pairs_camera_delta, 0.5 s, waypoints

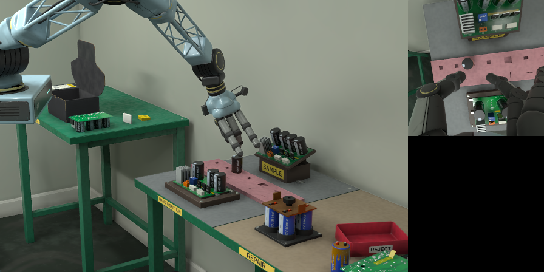R 93 12 2192, 29 86 42, 39 29 -87, 46, tips 0 -35 176, 30 125 157, 0 34 178, -30 123 159. Base. Camera 748, 0 -96 -27

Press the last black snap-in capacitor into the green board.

position x=+19 y=+19 z=+46 rotation rx=-10.8 ry=-12.7 rz=+11.5 grip=+1 thumb thumb_x=+0 thumb_y=+0 thumb_z=+0 index index_x=+0 index_y=+0 index_z=+0 middle middle_x=+0 middle_y=+0 middle_z=+0 ring ring_x=+0 ring_y=+3 ring_z=-2
